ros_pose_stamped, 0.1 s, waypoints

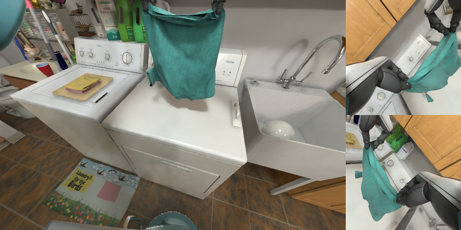R 562 -73 1337, 0 0 -100, 99 17 0, 0, tips 16 38 125, 21 51 126, 8 52 126. L 605 120 1338, 0 0 -100, -91 41 0, 0, tips 17 -37 125, 22 -52 126, 6 -43 123. Base. Camera 152 8 1356, 69 6 -72, 8 -100 0
right_pose: {position: {x: 0.5617, y: -0.0735, z: 1.3373}, orientation: {x: 0.645, y: 0.765, z: 0.000, w: 0.002}}
right_gripper: {position: 0.0000}
right_thumb: {thumb_x: 0.0159, thumb_y: 0.0380, thumb_z: 0.1254}
right_index: {index_x: 0.0211, index_y: 0.0513, index_z: 0.1259}
right_middle: {middle_x: 0.0077, middle_y: 0.0518, middle_z: 0.1257}
left_pose: {position: {x: 0.6051, y: 0.1196, z: 1.3383}, orientation: {x: -0.541, y: 0.841, z: 0.001, w: 0.003}}
left_gripper: {position: 0.0000}
left_thumb: {thumb_x: 0.0173, thumb_y: -0.0372, thumb_z: 0.1252}
left_index: {index_x: 0.0216, index_y: -0.0517, index_z: 0.1261}
left_middle: {middle_x: 0.0058, middle_y: -0.0432, middle_z: 0.1229}
base: {forward: 0.0000, left: 0.0000, turn_left: 0.000}

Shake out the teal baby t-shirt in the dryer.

right_pose: {position: {x: 0.5419, y: -0.0711, z: 1.3197}, orientation: {x: 0.639, y: 0.769, z: -0.001, w: -0.001}}
right_thumb: {thumb_x: 0.0193, thumb_y: 0.0754, thumb_z: 0.1065}
right_index: {index_x: 0.0186, index_y: 0.0278, index_z: 0.1140}
right_middle: {middle_x: 0.0050, middle_y: 0.0400, middle_z: 0.1190}
left_pose: {position: {x: 0.5848, y: 0.1227, z: 1.3204}, orientation: {x: -0.540, y: 0.841, z: 0.001, w: -0.002}}
left_gripper: {position: 0.0007}
left_thumb: {thumb_x: 0.0191, thumb_y: -0.0735, thumb_z: 0.1065}
left_index: {index_x: 0.0183, index_y: -0.0263, index_z: 0.1132}
left_middle: {middle_x: 0.0050, middle_y: -0.0367, middle_z: 0.1188}
base: {forward: 0.0000, left: -0.0001, turn_left: 0.000}
